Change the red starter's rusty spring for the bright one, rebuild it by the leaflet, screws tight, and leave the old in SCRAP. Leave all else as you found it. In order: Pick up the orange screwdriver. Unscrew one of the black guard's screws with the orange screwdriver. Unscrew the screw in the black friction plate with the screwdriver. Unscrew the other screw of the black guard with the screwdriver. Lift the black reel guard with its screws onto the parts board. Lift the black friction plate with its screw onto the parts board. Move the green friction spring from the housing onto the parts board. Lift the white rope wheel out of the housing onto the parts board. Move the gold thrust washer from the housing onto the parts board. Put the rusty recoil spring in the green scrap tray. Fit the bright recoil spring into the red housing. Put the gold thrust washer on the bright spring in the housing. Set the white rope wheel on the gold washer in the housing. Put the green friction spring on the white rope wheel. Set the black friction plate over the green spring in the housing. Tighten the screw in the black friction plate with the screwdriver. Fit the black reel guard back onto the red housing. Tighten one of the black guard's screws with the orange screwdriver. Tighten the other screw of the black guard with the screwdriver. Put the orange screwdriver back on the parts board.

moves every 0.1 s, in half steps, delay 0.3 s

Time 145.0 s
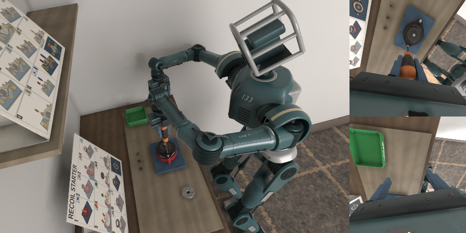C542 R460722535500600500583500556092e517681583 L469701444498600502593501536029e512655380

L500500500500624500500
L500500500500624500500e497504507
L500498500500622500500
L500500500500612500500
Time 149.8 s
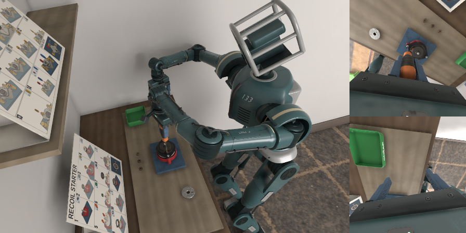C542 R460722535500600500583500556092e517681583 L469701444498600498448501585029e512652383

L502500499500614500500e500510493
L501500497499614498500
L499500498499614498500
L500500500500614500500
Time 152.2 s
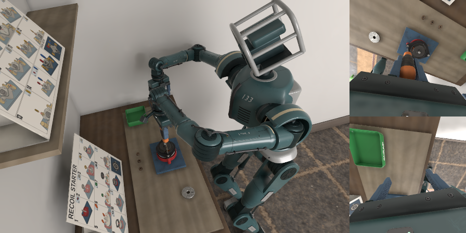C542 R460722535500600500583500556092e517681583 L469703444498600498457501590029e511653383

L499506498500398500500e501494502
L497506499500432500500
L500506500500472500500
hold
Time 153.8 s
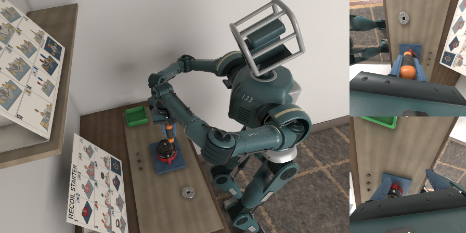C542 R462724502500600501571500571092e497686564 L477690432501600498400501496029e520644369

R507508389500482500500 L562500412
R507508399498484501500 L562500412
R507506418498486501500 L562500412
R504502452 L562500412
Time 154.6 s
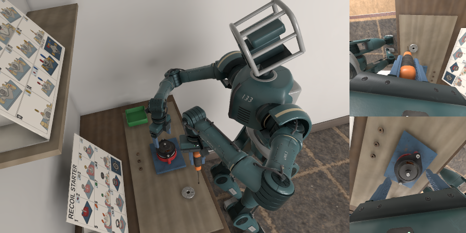C542 R466727458500600500551500586092e481686530 L505691392501600498400501496029e552650337

L562500412
L560500414
L560498414
L554500423
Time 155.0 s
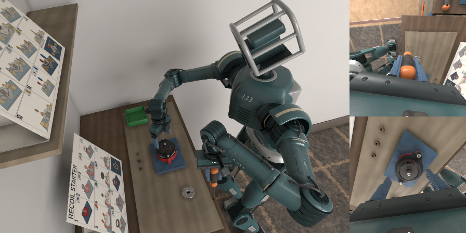C542 R465727457500600500551500586092e481686530 L518691374501600498400501496029e573657330

L544500436
L526500463
L510498486499500498500
hold
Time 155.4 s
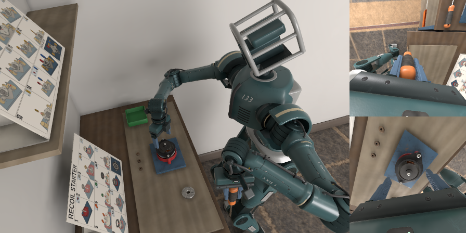C542 R465727457500600500551500586092e481686530 L531691356501600498400501496029e593665329

L498500501
hold
hold
R504530499
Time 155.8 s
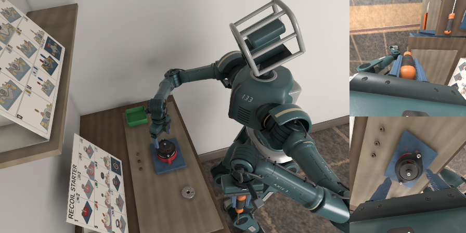C542 R465727458500600500551500586092e481686530 L534691351502600498400501496029e598666329

R509558499500498500500
R509566499500496500500
R504552499
R500532500
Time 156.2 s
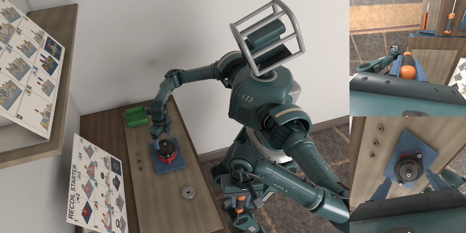C542 R466731457500600500551500586092e481687530 L534691351502600498400502496029e598666329

R500512500
hold
R500500500500500500480
hold
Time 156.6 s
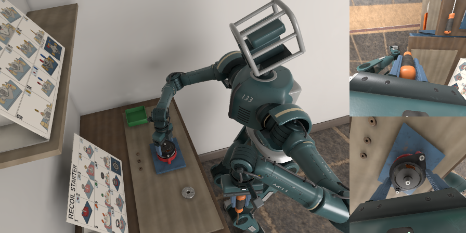C542 R467740457500600500549500587092e483692531 L534691351502600498400502496029e598666329

hold
hold
hold
hold
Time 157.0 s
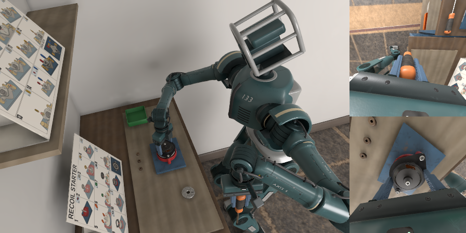C542 R467740457500600500549500587079e483692531 L534691351502600498400502496029e598666329

R500498500500500500493
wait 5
R500494500
R500488500
hold
hold
hold
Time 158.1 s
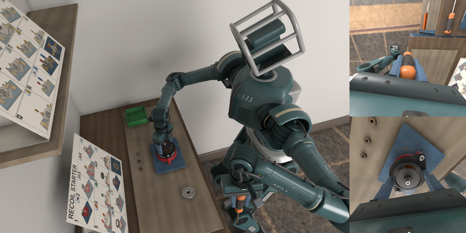C542 R467740457500600500549500587078e483692531 L534691351502600498400502496029e598666329

R500476500
R500454500
R502438499
R502438503e491464501
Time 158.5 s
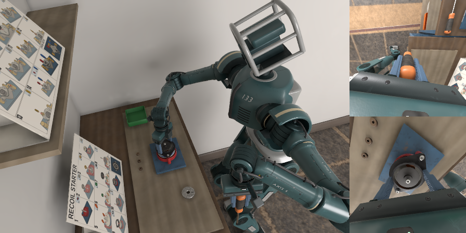C542 R467739457500600500549500587078e483691531 L534691351502600498400502496029e598666329

R500446517e495458521
R496462537e501466538
R492484566
R488504590
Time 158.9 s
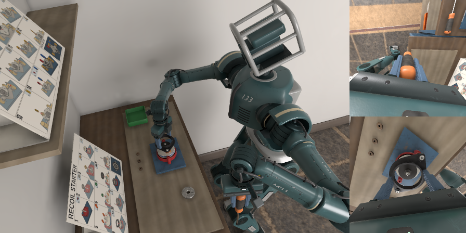C542 R467727457500600500549500587078e481686531 L534691351502600498400502496029e598666329

R489520602
R491528600
R490534599500500500500
R488538597
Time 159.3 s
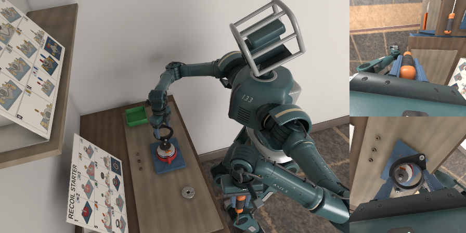C542 R466723467500600500549500587078e484681543 L534691351502600498400502496029e598666329

R489540594
R490546596
R491550590
R490554589
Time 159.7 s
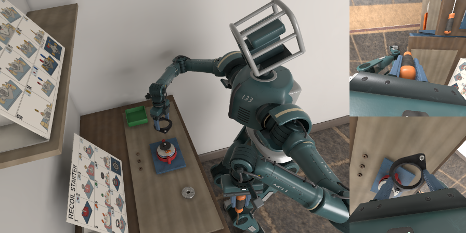C542 R463730491500600500549500587078e493683560 L534691351502600498400502496029e598666329

R491560576
R493564561
R496562537
R498552516
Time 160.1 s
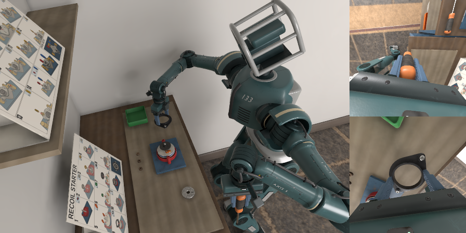C542 R461741510500600499549500587078e504683573 L534691351502600498400502496029e598666329

R499530503
hold
hold
hold
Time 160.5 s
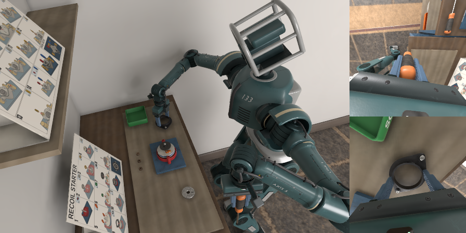C542 R460752519500600499549500587078e508685576 L534691351502600498400502496029e598666329

hold
hold
R500500500500500500514
hold
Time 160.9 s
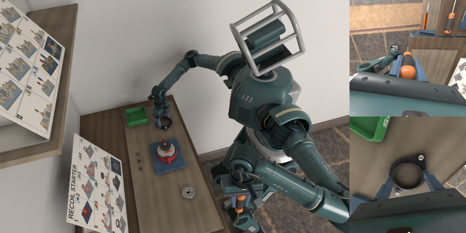C542 R460755519500600500549500587078e508685576 L534691351502600498400502496029e598666329

hold
hold
R500496500
R502478499
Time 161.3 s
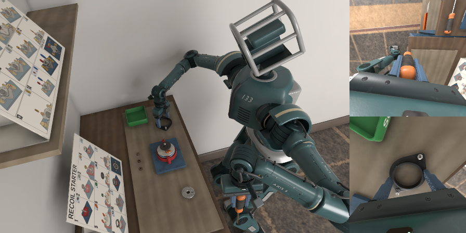C542 R460755519500600500549500587087e508685576 L534691351502600498400502496029e598666329

R499458496500502500460
R501446480500508500460
R505444461500514500460
R510446436500522500460
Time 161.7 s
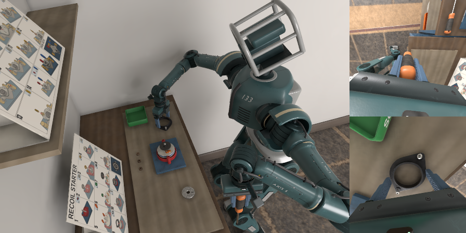C542 R460753519500600500549500587092e508685576 L534691351502600498400502496029e598666329

R510452418500528500464
R509460410500532500500
R509464407500534500500
R510468404500536500500
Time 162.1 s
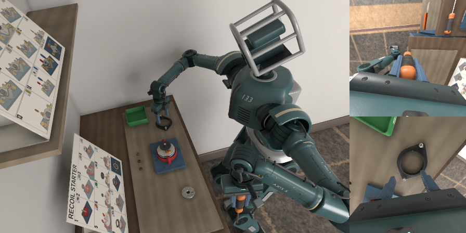C542 R461743513500600500556500583066e505684573 L534691351502600498400502496029e598666329

R510472404499536498500
R510474401499536498500
R510478401498536501500
R510484401498538501500
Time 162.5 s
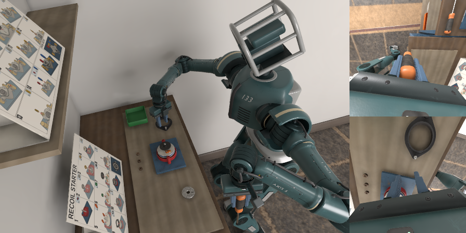C542 R463733492500600500576500565034e494686560 L534691351502600498400502496029e598666329

R511490406500536500500
R509502417500530500500
R506510438500522500500
R505512465497514499500
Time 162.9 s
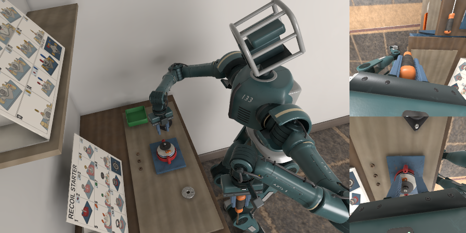C542 R465729473500600500589500546034e485687543 L534691351502600498400502496029e598666329

hold
hold
hold
R500522500
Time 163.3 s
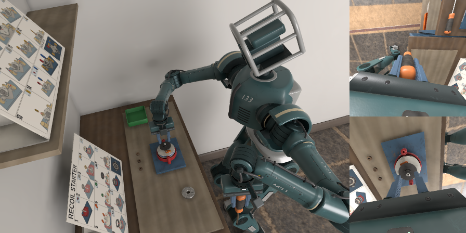C542 R467729458500600501596500528034e482688530 L534691351502600498400502496029e598666329

R500542500500500500479
R498536501
hold
hold
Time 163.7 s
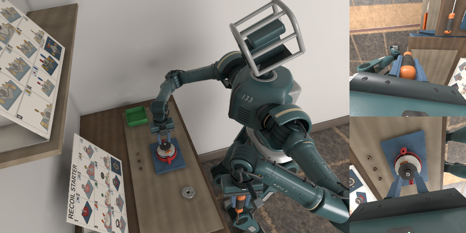C542 R467731457500600499596500527034e482689531 L534691351502600498400502496029e598666329

hold
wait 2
R500494500
R500488500
R500488500
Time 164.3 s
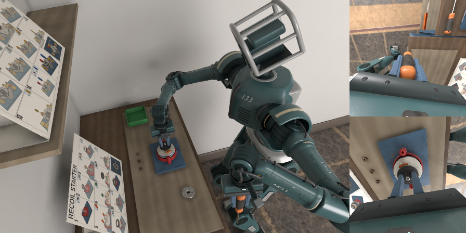C542 R467736457500600499596500527021e483691531 L534691351502600498400502496029e598666329

hold
hold
hold
R500484500
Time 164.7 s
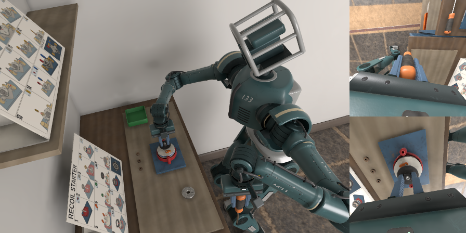C542 R467734457500600500596500527021e482690531 L534691351502600498400502496029e598666329

R502472503
R506470520
R511484545
R517502571
R521520588502500499500
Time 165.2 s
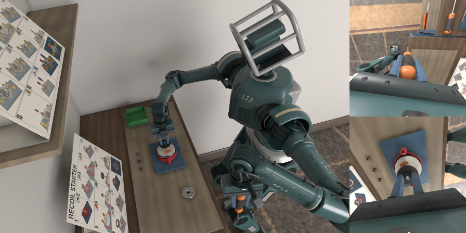C542 R467732457500600499596500527021e482689531 L534691351502600498400502496029e598666329

R523532591
R523540591
R521546585
R519552581
